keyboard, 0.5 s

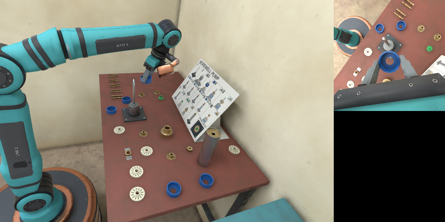R -53 378 784, -34 93 14, 37 0 93, 51. Camera 624, 6 58 81, 99 -11 0

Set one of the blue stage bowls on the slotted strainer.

> a36 f2 w11 x5
